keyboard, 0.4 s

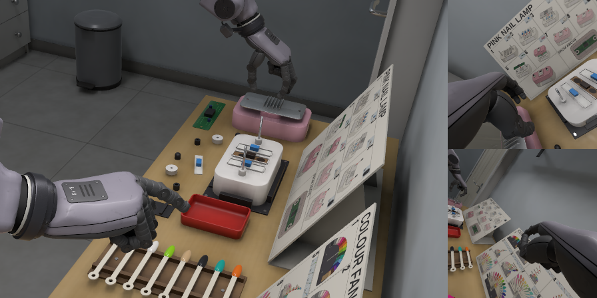R -51 467 530, 44 88 20, 79 -48 38, 0, tips 32 78 95, 26 110 122, 5 41 64, -11 37 59, -27 36 54. L 160 605 1239, 1 100 2, -95 0 30, 48, tips 15 -15 124, 23 -78 125, 5 -78 126, -11 -40 66, -27 -37 59. Base. Camera 759, 5 53 85, 100 -10 0

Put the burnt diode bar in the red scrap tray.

L> x1 B 0 -66 0.0
